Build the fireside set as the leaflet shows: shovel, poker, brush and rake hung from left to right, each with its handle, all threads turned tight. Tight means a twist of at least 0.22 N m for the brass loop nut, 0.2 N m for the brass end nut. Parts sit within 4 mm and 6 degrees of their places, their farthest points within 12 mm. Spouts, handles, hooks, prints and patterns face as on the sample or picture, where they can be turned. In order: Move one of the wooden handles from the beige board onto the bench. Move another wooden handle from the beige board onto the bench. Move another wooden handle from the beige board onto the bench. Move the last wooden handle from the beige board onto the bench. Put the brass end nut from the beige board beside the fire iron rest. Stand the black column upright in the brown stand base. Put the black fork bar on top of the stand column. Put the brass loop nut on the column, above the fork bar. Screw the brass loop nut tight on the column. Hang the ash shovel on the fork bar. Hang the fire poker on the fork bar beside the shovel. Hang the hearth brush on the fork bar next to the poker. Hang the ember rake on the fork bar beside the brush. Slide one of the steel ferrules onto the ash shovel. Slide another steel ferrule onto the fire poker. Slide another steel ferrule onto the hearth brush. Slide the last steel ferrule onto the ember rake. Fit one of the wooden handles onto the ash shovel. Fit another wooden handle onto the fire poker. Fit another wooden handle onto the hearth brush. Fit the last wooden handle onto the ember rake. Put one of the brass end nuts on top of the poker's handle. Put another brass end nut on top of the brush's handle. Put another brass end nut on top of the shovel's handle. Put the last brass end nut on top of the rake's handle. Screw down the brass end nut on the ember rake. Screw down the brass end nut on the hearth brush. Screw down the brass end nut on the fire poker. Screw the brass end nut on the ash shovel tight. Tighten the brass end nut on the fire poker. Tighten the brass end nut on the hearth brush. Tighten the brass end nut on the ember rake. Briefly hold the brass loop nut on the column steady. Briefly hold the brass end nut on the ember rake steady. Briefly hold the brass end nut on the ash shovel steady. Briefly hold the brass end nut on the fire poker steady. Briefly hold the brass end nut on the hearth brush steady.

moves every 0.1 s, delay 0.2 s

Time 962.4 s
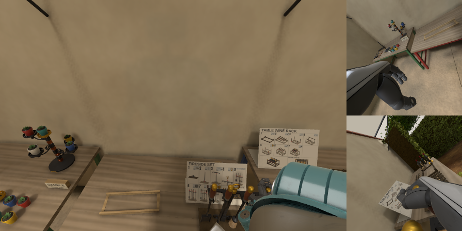C533 R609662360513501599599501487000t535565602i520541566m505541565e578614268 L408682180500600500565500424049t515485624i521421626m504421625e456580127 E459533

Ri501507494
Ri500500499
Rt506504498i500499512m500498504
Rt517514493i502521544m500505536
Rt522525485i507571549m499548561
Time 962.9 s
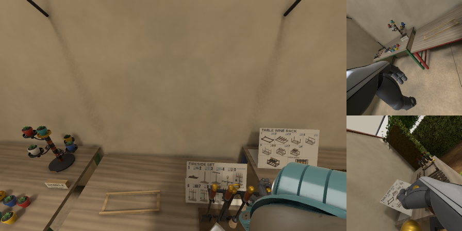C533 R609662359512501599599501488000t535565602i520540567m505540564e579614267 L408682180500600500565500424049t515485624i521421626m504421625e456580127 E459533

Rt515531477i506599517m498599542
Rt505526476i504576490m499601504
Rt496518483i500533483m501561481
Rt500506493i500511490m501522484
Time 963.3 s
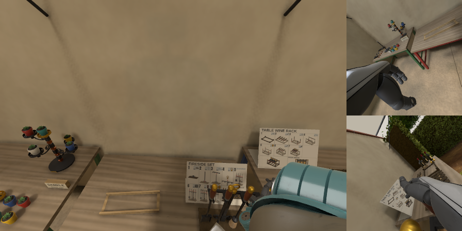C533 R609662359512501599599500488008t561592585i527622614m503610628e579614267 L408682180500600500565500424049t515485624i521421626m504421625e456580127 E459533

Rt500501498i499497501m500506495
Rt501498502i498474511m500485508
R500500501t504495504i497452509m500457512
Rt505495504i498454500m501444503
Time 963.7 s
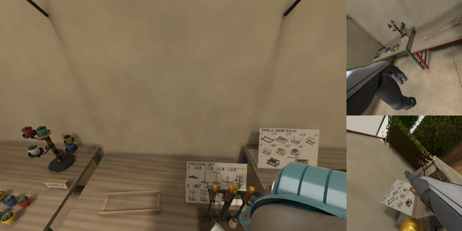C533 R609662359512501599599500488024t559603573i526636604m504648608e579614267 L408682180500600500565500424049t515485624i521421626m504421625e455580127 E459533

Rt505495503i499470492m501457494
hold
Rt501498502m500493496
hold
